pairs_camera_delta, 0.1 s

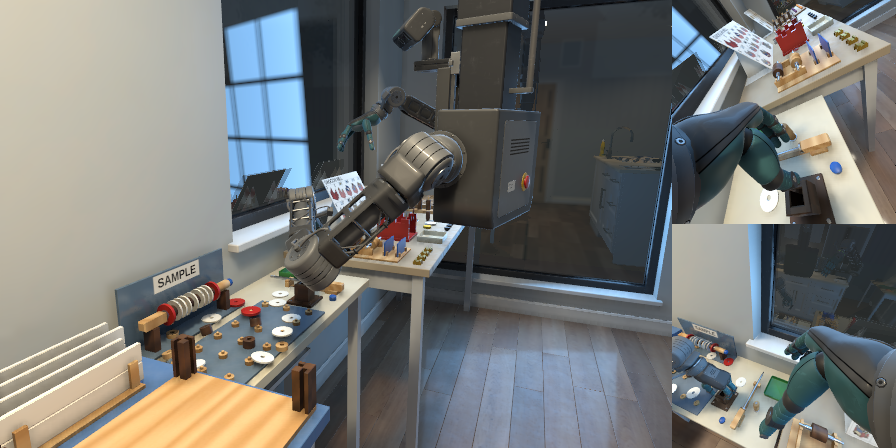R 69 -269 1571, -15 97 -19, -94 -8 35, 96, tips 15 -12 123, 21 106 124, 4 106 125, -13 107 122. L -60 97 1456, 3 98 21, -16 21 -96, 48, tips 15 -15 125, 24 -78 126, 6 -78 125, -10 -41 66. Base. Camera 557, 0 -98 -22

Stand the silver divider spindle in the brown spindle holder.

R: position x=+0 y=+0 z=+0 rotation rx=+0.0 ry=+0.0 rz=+0.1 thumb thumb_x=+0 thumb_y=+0 thumb_z=+0 index index_x=+0 index_y=+0 index_z=+0 middle middle_x=+0 middle_y=+0 middle_z=+0 ring ring_x=+0 ring_y=+0 ring_z=+0 | L: position x=+13 y=+22 z=+47 rotation rx=+0.5 ry=+6.3 rz=+1.4 grip=+1 thumb thumb_x=+0 thumb_y=+0 thumb_z=+0 index index_x=+0 index_y=+0 index_z=+0 middle middle_x=+0 middle_y=+0 middle_z=+0 ring ring_x=+0 ring_y=+0 ring_z=+0
